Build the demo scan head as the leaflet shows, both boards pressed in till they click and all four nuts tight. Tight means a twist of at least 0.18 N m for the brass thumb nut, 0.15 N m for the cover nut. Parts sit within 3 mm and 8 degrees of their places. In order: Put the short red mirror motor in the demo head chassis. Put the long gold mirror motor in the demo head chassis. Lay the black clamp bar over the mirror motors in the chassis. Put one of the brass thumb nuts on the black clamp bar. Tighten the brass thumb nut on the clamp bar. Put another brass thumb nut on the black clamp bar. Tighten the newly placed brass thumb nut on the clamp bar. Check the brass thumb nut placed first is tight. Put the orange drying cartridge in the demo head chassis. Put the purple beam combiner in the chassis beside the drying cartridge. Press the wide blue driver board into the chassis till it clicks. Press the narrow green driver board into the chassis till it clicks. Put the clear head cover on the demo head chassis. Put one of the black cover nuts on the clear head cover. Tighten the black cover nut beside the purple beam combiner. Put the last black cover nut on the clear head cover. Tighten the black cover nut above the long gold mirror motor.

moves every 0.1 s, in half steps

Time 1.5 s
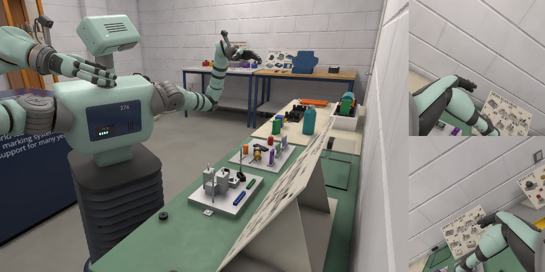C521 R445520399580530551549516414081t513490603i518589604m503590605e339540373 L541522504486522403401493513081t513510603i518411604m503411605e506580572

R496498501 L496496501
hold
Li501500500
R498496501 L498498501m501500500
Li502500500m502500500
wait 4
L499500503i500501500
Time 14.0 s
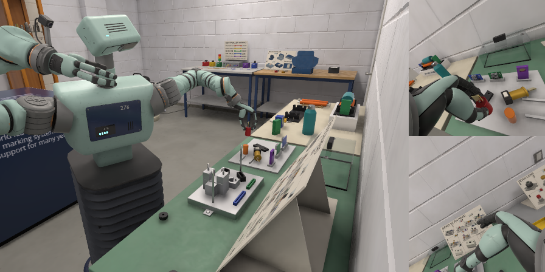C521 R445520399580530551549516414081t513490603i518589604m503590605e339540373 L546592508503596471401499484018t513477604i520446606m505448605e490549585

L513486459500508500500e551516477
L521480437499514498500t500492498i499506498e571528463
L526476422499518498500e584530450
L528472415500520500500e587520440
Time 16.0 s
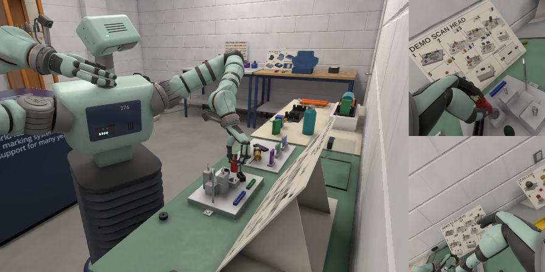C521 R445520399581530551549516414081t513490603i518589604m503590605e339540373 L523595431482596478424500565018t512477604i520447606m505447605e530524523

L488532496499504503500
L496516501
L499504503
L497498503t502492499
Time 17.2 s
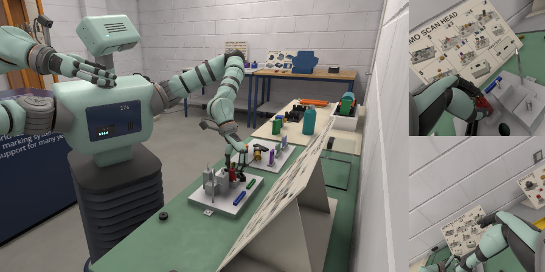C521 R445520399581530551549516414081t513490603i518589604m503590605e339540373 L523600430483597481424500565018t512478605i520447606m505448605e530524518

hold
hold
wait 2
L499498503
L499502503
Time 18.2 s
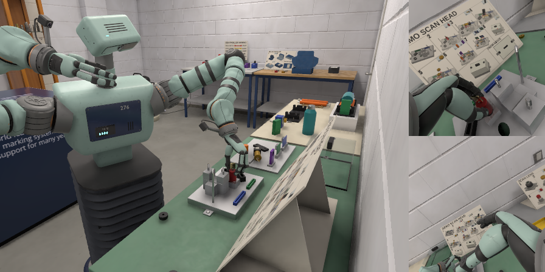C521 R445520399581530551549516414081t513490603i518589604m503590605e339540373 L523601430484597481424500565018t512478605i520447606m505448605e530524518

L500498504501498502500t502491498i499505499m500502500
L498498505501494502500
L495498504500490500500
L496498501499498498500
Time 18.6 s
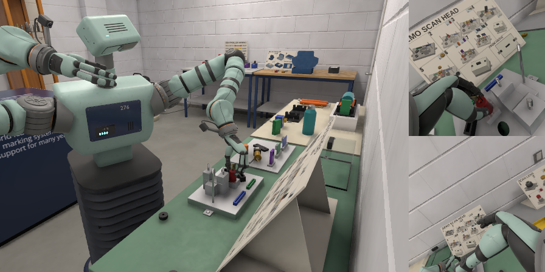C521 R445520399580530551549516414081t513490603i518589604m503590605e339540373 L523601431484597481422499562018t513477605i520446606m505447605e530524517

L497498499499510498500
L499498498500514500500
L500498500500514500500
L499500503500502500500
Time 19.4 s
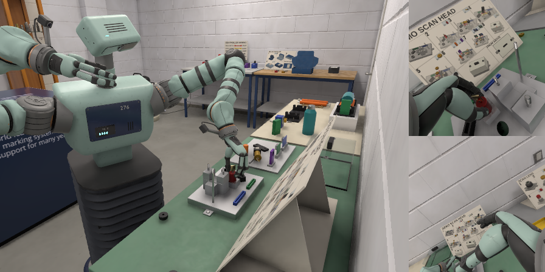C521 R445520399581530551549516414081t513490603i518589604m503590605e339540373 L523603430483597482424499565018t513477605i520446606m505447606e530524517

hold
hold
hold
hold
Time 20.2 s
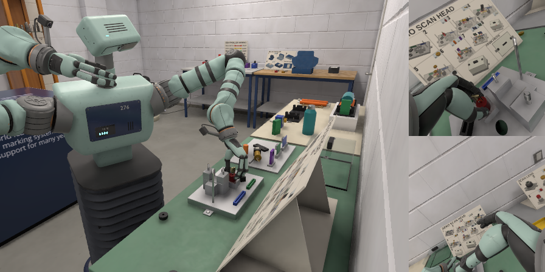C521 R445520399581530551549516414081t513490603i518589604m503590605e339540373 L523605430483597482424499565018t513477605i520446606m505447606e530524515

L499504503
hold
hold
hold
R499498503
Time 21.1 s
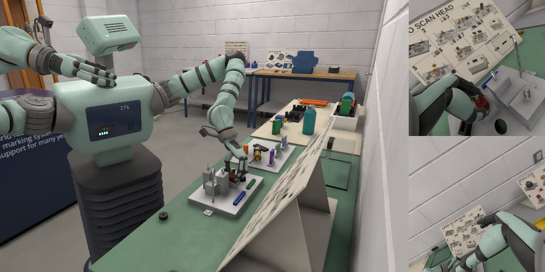C521 R445520399581530551549516414081t513490603i518589604m503590605e339540373 L523606430484597482424499565018t512477604i520446606m505448605e530525515

Lt501498500i500501500m500501500
Lt501500501i500499500m500499500
L499498503t501501500i500498500m500498500
Lt500502500i500498500m500497500
Lt500502500i500497500m500497500
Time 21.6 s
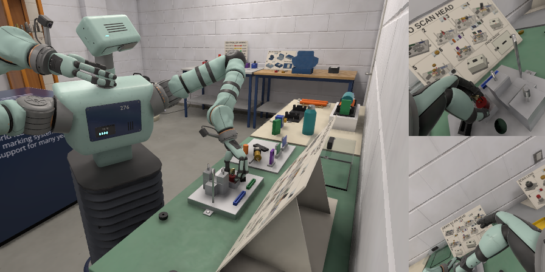C521 R445520399581530551549516414081t513490603i518589604m503590605e339540373 L523606430484597482424499565021t513479605i520444606m505446605e530525515

Lt500505500i500493500m500493501
Li500493500m500490501
Lm500490501
Lt500501500i500499500
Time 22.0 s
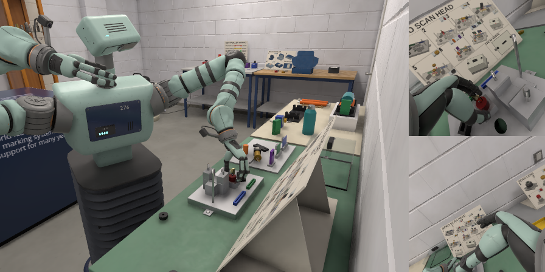C521 R445520399581530551549516414081t513490603i518589604m503590605e339540373 L523606430483597482424499565034t513483605i521437606m505437606e530525515

Lm500500499
Lm500502500
hold
hold
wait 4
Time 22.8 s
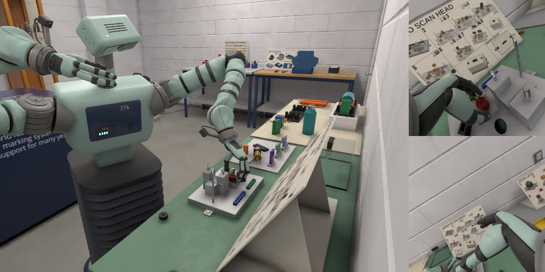C521 R445520399581530551549516414081t513490603i518589604m503590605e339540373 L523606430483597482424499565034t513484605i520438606m505437606e530525515

L501484502
L501468504
L502450506
L502434506
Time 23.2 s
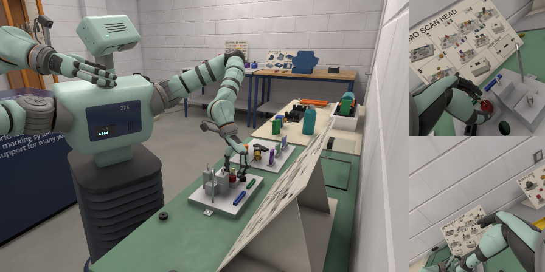C521 R445520399580530551549516414081t513490603i518589604m503590605e339540373 L523600431484597482424499565034t513484605i520438606m505437606e530523519

L502422506
L500416504
L499416503
L498422501
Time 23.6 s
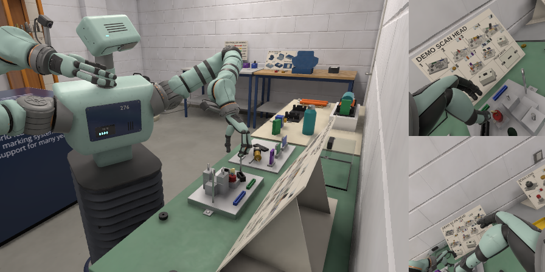C521 R445520399580530551549516414081t513490603i518589604m503590605e339540373 L524583432483597481424500565034t513484605i520438606m505437606e528521526

L498436501
L498454501
L500476500
hold
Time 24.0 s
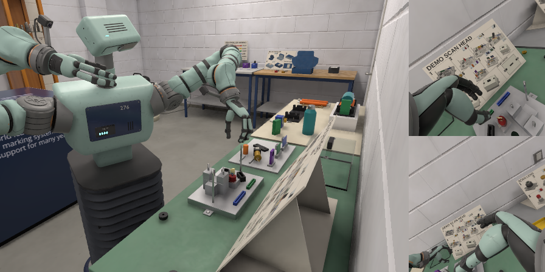C521 R445520399581530551549516414081t513490603i518589604m503590605e339540373 L524573431483597482424499565034t513484605i520438606m505437606e527520528

L499496503
hold
hold
L500496500499502498500
L502490495497506493500
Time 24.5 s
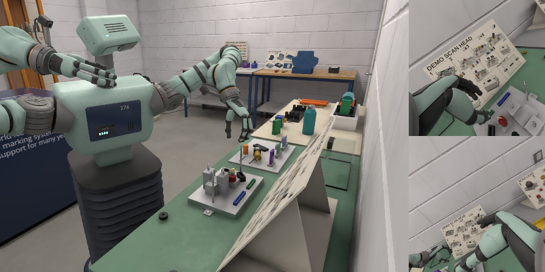C521 R445520399581530551549516414081t513490603i518589604m503590605e339540373 L524573431484597482425500566034t513484605i520438606m505437606e527520528

L505482490494514483500
L507474485492524473500
L509466479489532464500e496492500
L510456475487540454500e493488503
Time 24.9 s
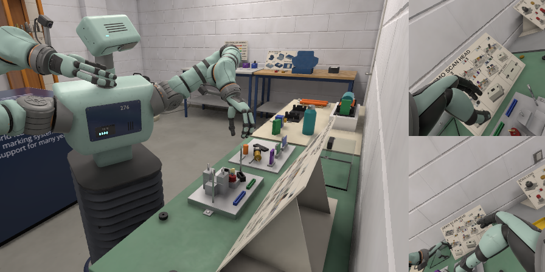C521 R445520399581530551549516414081t513490603i518589604m503590605e339540373 L526568427499597477439517577034t513484605i520438606m505437606e526519528

L509446473487548443500e491486503
L507438472488554432500e488484507
L503430473487558419500e486484509
L495424476489560408500e487484511
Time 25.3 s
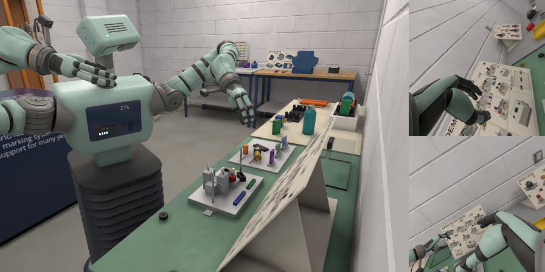C521 R445520399580530551549516414081t513490603i518589604m503590605e339540373 L529554420536585462491544589034t513484605i520438606m505437606e524516530

L487418481491564397500e484484514
L476418488494566385500e483484517
L469422497496566374500e482486521
L462430506497566365500e481488524
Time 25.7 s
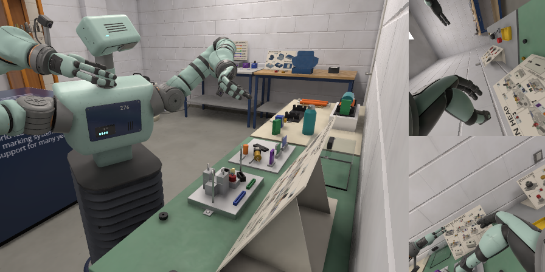C521 R445520399581530551549516414081t513490603i518589604m503590605e339540373 L526535416564536432566520573034t513484605i520438606m505437606e520512535

L455444517498566358500
L455462529503564352500
L462480540504562351500
L472498551508560350500
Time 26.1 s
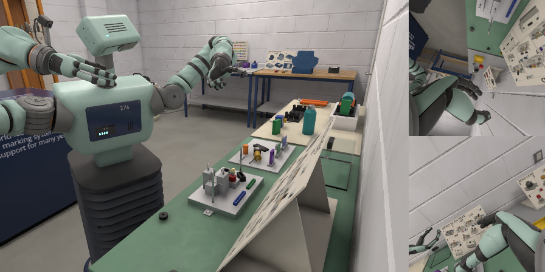C521 R445520399580530551549516414081t513490603i518589604m503590605e339540373 L515525420527479406567434534034t513484605i520438606m505437606e515511542

L489516562513558352500
L507532570520556358500
L527544578524554365500e484516538
L544550584532552375500e490526536
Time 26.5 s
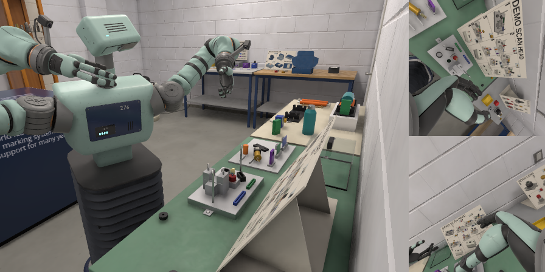C521 R445520399580530551549516414081t513490603i518589604m503590605e339540373 L514533435465499406477403510034t513484605i520438606m505437606e511515552

L558552587540548385500e495528532
L570550591547542397500e498532529
L575544594551536408500e502534523
L573538592552532423500e505538519
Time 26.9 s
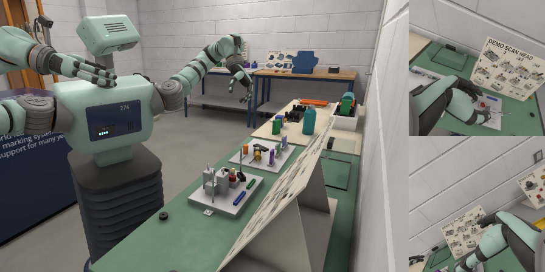C521 R445520399580530551549516414081t513490603i518589604m503590605e339540373 L529547456460560431415447503034t513484605i520438606m505437606e509522559

L570528589553528436500e508538516
L564522585552522444500e511536511
L555518578549518454500e511532507
L545512571544514464500e510530505
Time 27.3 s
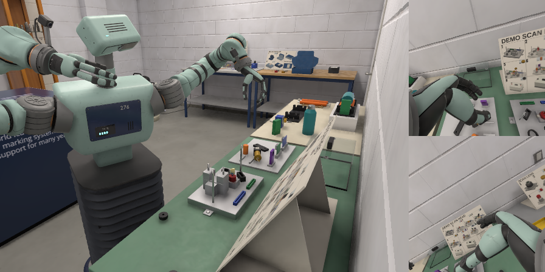C521 R445520399580530551549516414081t513490603i518589604m503590605e339540373 L544554476482592466402484508034t513484605i521438606m505437606e510530563

L538508561539510473500e511526500
L529506549535508480500e512522498
L521504539529506485500e511518496
L516502530521504488500e507514497
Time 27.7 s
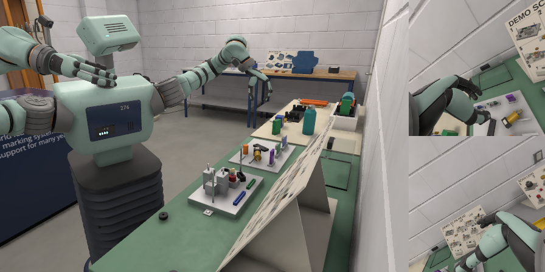C521 R445520399580530551549516414081t513490603i518589604m503590605e339540373 L552556488496600491401497513034t513484605i521438606m505437606e511536564

L509500524516502492500e506508498
L504498516511502496500e505504496
Le505500496
L498498501502500499500
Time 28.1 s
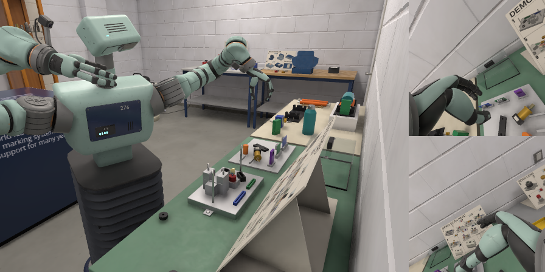C521 R445520399581530551549516414081t513490603i518589604m503590605e339540373 L554556492500600500401500514034t513484605i521438606m505437606e512538564

hold
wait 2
Lt500501500i499499500
Lt500506501i499492501m500496500
Lt500516501i499482501m500487501
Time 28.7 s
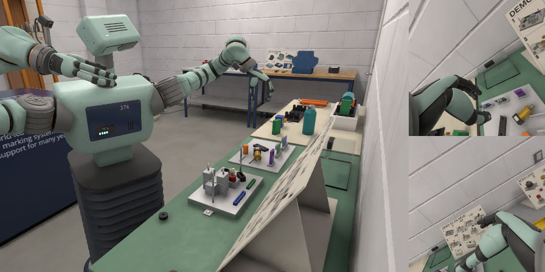C521 R445520399580530551549516414081t513490603i518589604m503590605e339540373 L554557492500600500401500514040t513487605i520433607m505435606e512537564

Lt500523499i498480499m499479500
Lt500521497i498482497m498478499
hold
Lm499492499
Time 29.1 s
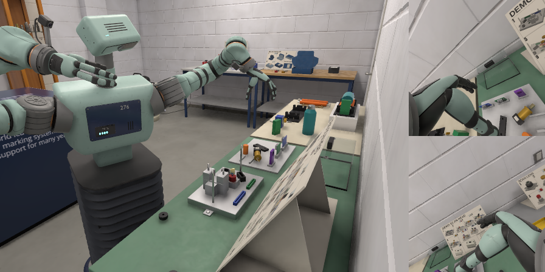C521 R445520399580530551549516414081t513490603i518589604m503590605e339540373 L554557492500600500401500514081t513509603i518412605m503412605e512537564

hold
Lt500501500i500499500
hold
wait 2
L499510503t500489501i500505501m500506500
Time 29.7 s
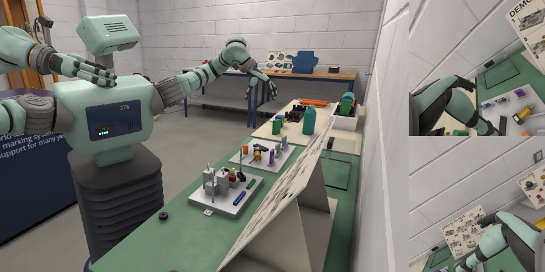C521 R445520399580530551549516414081t513490603i518589604m503590605e339540373 L554557492500600500401500514081t512510603i518411604m503410605e512537564

L499526503t500484501i500511501m500511500
L498528501t500485501i500512501m500512500
L496524501t500489500i500512500m500512500
L496522501t500494500i500510500m500511500
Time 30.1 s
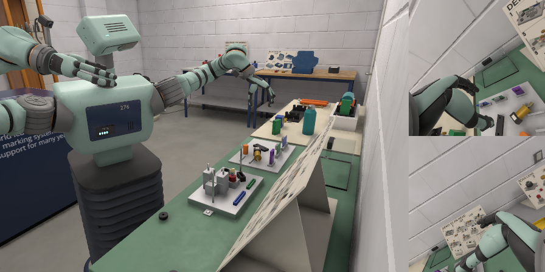C521 R445520399580530551549516414081t513490603i518589604m503590605e339540373 L554563492500600500401500514055t513493604i518426606m503425605e511538565

L498522501t500496500i500501500m500501500
L498522501t500491500i500503500m500501500e499510503
L498524501t500499500i500500499m500501500e501512502
L498522501t500497500i500504500m500504500
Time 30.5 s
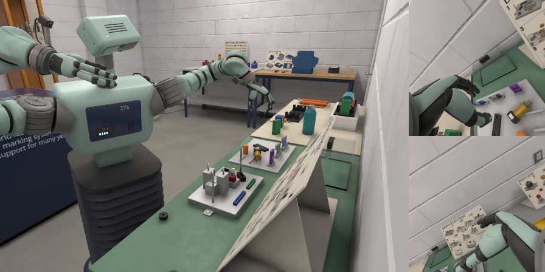C521 R445520399581530551549516414081t513490603i518589604m503590605e339540373 L554569492500600500401500514047t513488604i518430605m503428605e510540566

L499520503t500503500i500502500
L499522503
L496522501m500501500
L496522501
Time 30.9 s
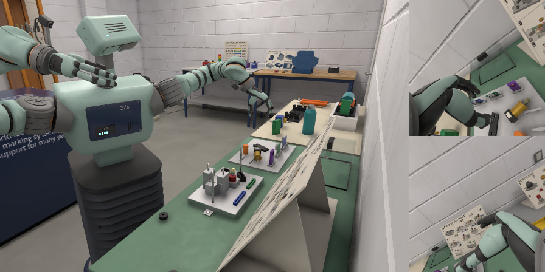C521 R445520399580530551549516414081t513490603i518589604m503590605e339540373 L554575492500600500401500514047t512490604i518431605m503430605e509541567

L498524501
L498522501
L499522503499500498500
L499522503e499506503
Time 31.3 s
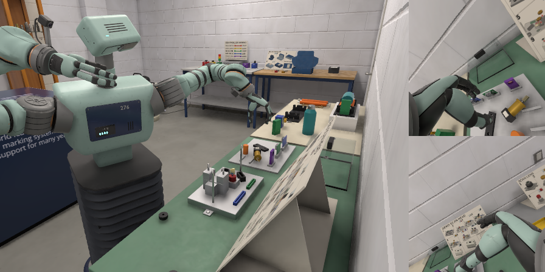C521 R445520399580530551549516414081t513490603i518589604m503590605e339540373 L554581492500600500401500514047t512490604i518431605m503431605e508541568

L498522501e504510499
L498522501
L498522501
L498522501
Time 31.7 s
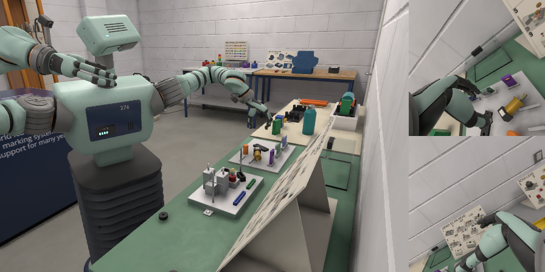C521 R445520399580530551549516414081t513490603i518589604m503590605e339540373 L554587492501600500401501514047t512490604i518431605m503431605e508543568

L496524501
L499526503
L499526503
L498516501
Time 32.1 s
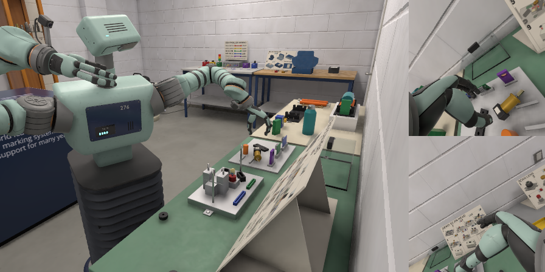C521 R445520399580530551549516414081t513490603i518589604m503590605e339540373 L554593492500600500401500514047t512490604i518431605m503431605e508542568

hold
hold
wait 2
L498510501t500499500i500501500
L498524501t500494500i500504500m500502500
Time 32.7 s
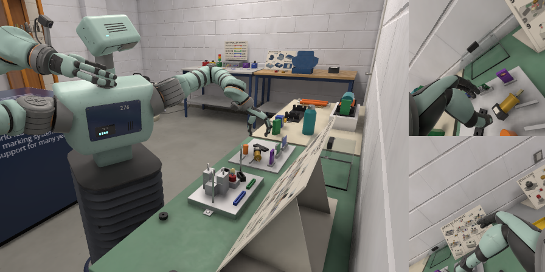C521 R445520399581530551549516414081t513490603i518589604m503590605e339540373 L554594492501600500401501514047t512490604i518431605m503431605e509542567

L496536501t500498500i500502500
L496544501t500497500i500502500e512482487
L498542501t500501500m500502500
L498536501
